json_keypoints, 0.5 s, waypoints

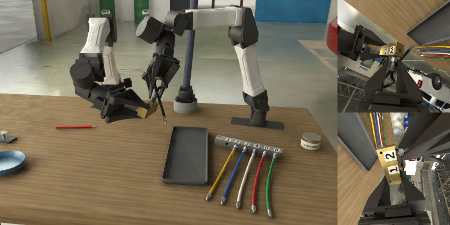R 471 -21 1033, 16 94 -30, -4 31 95, 30. L 415 -7 1060, 77 11 -63, -38 87 -32, 25. Camera 1331 275 1420, -89 -23 -40, -26 97 1
{"right": {"points": [451.6, -133.7, 1069.4, 471.8, -28.7, 1009.6, 469.6, -13.1, 1056.8]}, "left": {"points": [322.5, -20.5, 1135.5, 406.3, 12.1, 1052.8, 423.5, -26.8, 1067.2]}}

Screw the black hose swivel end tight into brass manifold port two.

{"right": {"points": [451.6, -133.7, 1069.4, 471.6, -27.0, 1014.7, 469.8, -14.8, 1051.6]}, "left": {"points": [320.6, -15.2, 1132.4, 411.1, 5.7, 1055.2, 420.0, -19.3, 1063.8]}}
